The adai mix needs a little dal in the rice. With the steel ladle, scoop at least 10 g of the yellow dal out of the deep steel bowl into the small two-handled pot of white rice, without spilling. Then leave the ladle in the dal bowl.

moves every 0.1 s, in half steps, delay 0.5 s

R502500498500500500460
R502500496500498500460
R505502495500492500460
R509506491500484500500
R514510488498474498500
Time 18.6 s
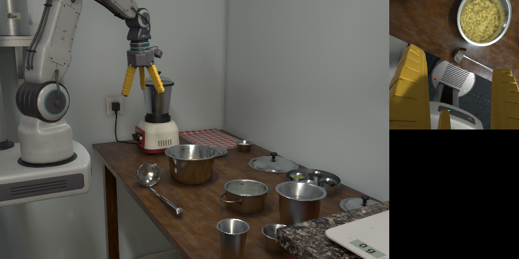C514 R457557593504600506592498461101e419470540

R519516480498458498460
R524522471497442496464
R531526466497430496500
R531528462495422495500
R531530460495418495500
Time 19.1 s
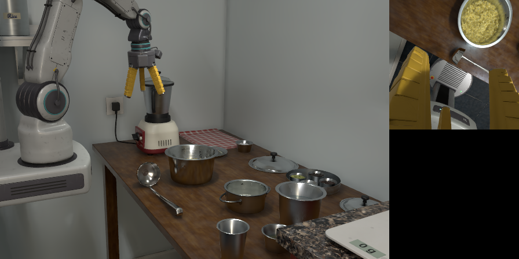C514 R458558592505600506595497470091e419470540

R532532458495416495500
R530532457495416495500
R528532457495418495500
R526534457495418495500
R526536455495418495500
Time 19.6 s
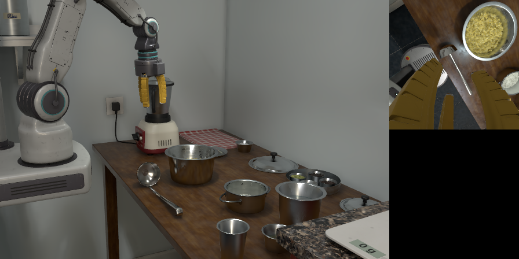C514 R465564584505600505595494532052e422470539

R526536455495416495500
R522538454495416495500
R520540456494418497500
R520542456494418497500
R518544454495418495500
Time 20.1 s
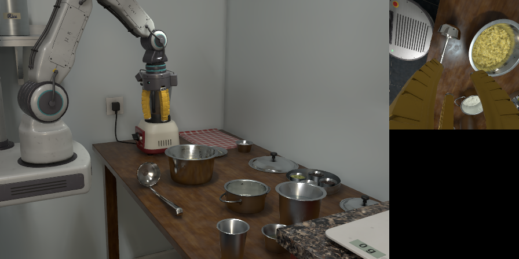C514 R473575572506600504536494593052e429472538

R518546454495418495500
R516550454494416497500
R514554453492416497500
R512554453494418497500
R510556453494418497500
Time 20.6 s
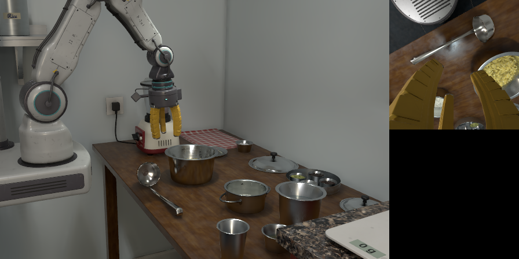C514 R479586560506600503459499591052e437475536

R510560453494418497500
R508566453494418497500
R508566457494424497500
R505562462494434497500
R504550472496452499500
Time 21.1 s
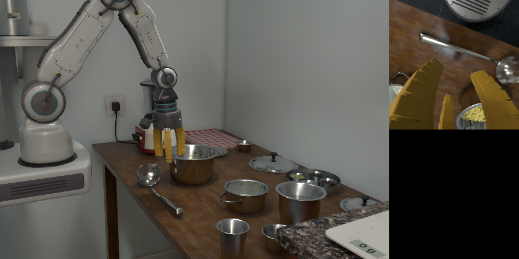C514 R482600549507600503409505542052e447480535

R502534482498470500500
R501518490498484500500
R501506494500494500500
R500500498
hold
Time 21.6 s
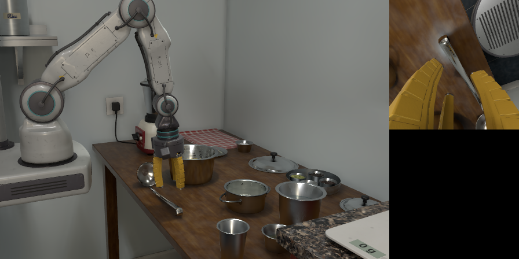C514 R484617538507600502404507473052e461492532

hold
R504510502499500506500
R510526503496498518500
R510538503495498520500
R504542502496500514500
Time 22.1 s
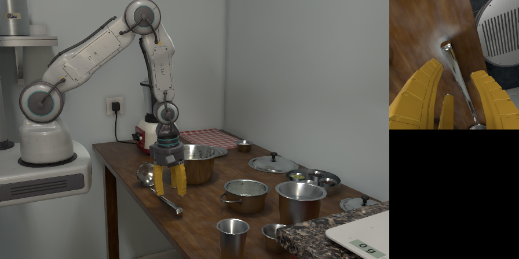C514 R484621536507600502407507463052e465496531

R500540500
R500536500500500502500
R500526498500500502500
hold
hold
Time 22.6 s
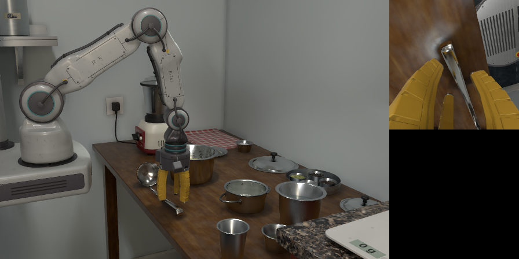C514 R486627537496600499407496462052e469501533

R500498500500500500460
R500500500500500500460
R500500500500500500460
R500500500500500500460
R500500500500500500460
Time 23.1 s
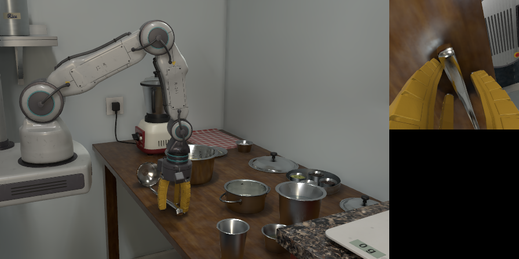C514 R486634537493600498408493463052e474509534

R500500500500500500464
hold
hold
hold
hold
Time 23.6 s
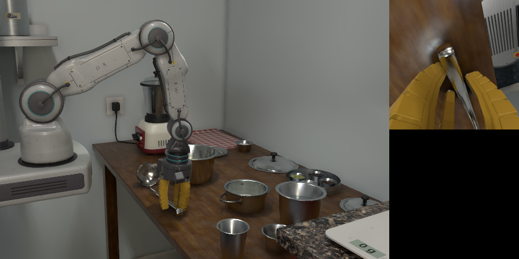C514 R486634537493600498408493463028e474509534

R500490500500500498500
R498480500501498496500
R500478502501498496500
R500480502501500496500
hold
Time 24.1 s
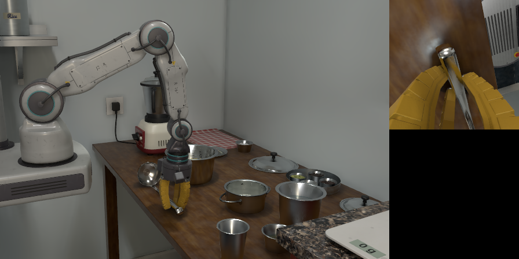C514 R486634537493600498407493463021e474509534

R500496500
hold
hold
R500482500501498496500
R500462502503496492500
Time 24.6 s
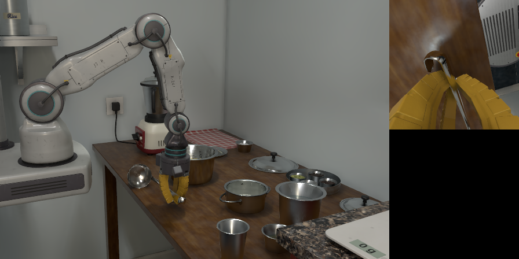C514 R485629537497600499407496462001e471504534

R498448500504500484500
R497444496505504476500
R497438494508506471500
R497432496508506471500
R496424499508500473500
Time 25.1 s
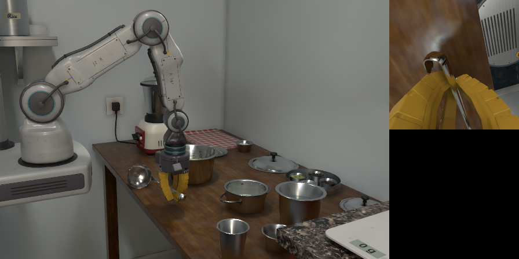C514 R485625538500600500408500461001e468500533

R496416503505494474500
R495412507505494476500
R497412510505494480500
R499414510502494486500
R499416510502494488500
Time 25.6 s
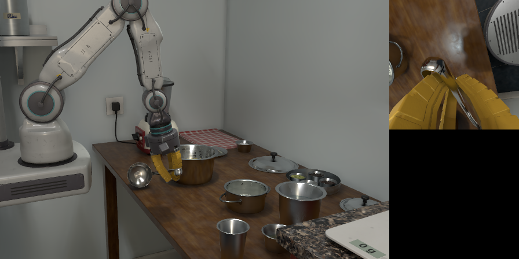C514 R484607536525597506410526465001e453483529

R499430510501496490500
R499450508501496494500
R501474506
R501492504
hold
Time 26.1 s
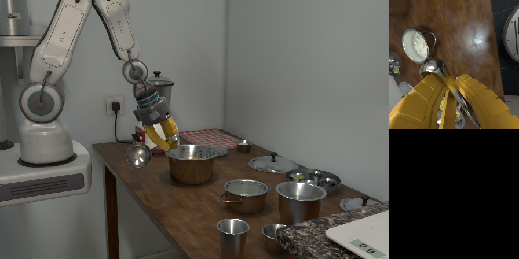C514 R484582538542590511419543460001e428469523

R501500504
hold
R499500504502500502500
R509498509504500501500
R523492521505500495500
R538490533509500489500
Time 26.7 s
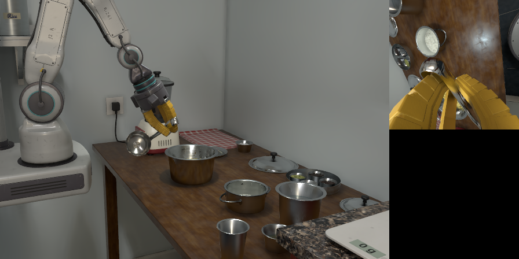C514 R484575538544589512421545459001e420467521

R549490541512502483500
R555490545517504478500
R553496545519504474500
R547504540519504474500
R543510538522506473500
R542516536524506471500
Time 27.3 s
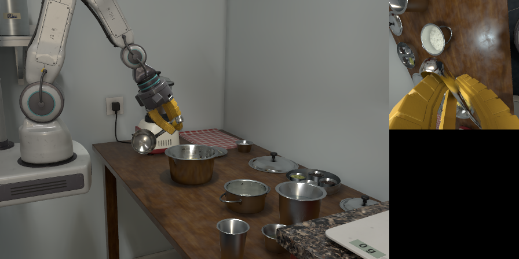C514 R488574542548586514423550461001e423467522

R538522531524506471500
R535528529524504473500
R529534526526504473500
R519548523525504475500
R504566517523502479500
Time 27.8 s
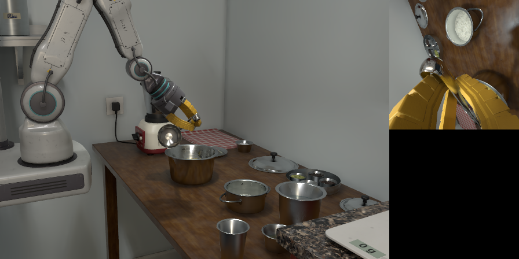C514 R503574552568569524435572474001e434472528

R494576511518500482500
R493580509516500488500
R493570505511500491500
R496554501
R498536498498500498500
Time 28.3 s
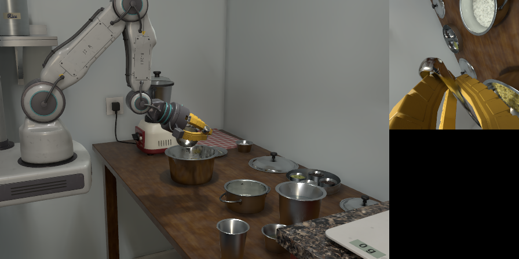C514 R511586560585542533457590497001e464498541

R499524490494500497500
R500512482490500497500
R499504478488500496500
R497494475486500496500
R499486474484500496500
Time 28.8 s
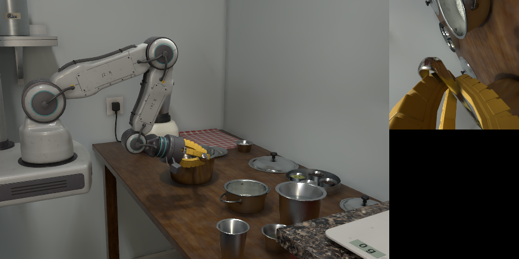C514 R510603561588531536465593506001e475521547

R501478476482500496500
R505472480480498495500
R507462489476496495500
R512454500473492492500
R515450512471488492500
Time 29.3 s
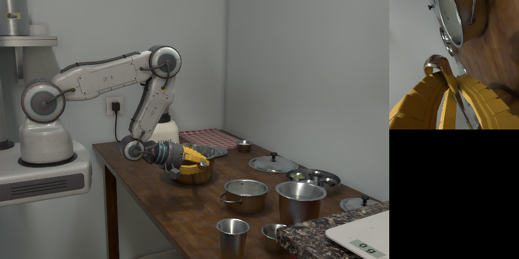C514 R509606556589531533468595496001e477524544

R515450522469486494500
R516452528469484494500
R515454536471482494500
R515456542472480494500
R512458548473480492500
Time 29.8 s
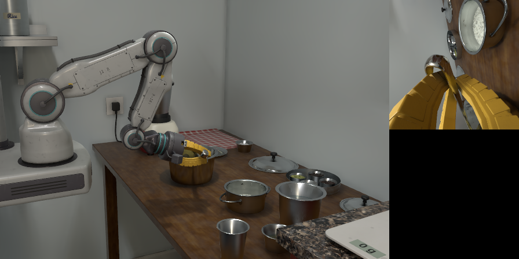C514 R511596554589533530475593473001e472510541

R509458554473478492500
R509456558472478494500
R507454557474478495500
R502452559475476493500
R500446563475476493500
